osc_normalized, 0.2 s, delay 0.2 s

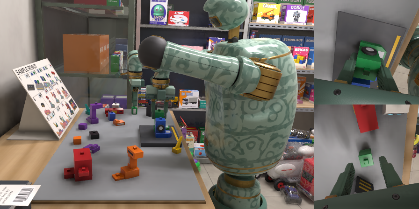R 446 -337 72, 0 0 -100, 12 -99 0, 47. L 343 -52 89, 0 0 -100, -100 -3 0, 35. Base. Camera 436 1020 416, -7 -97 -25, -100 6 5

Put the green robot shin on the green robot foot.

[0.000, 0.000, 0.000, 0.000, 0.000, 0.000, 0.14, -0.002, 0.003, -0.035, 0.000, 0.000, 0.000, 1.00, 0.000, 0.000, 0.000]
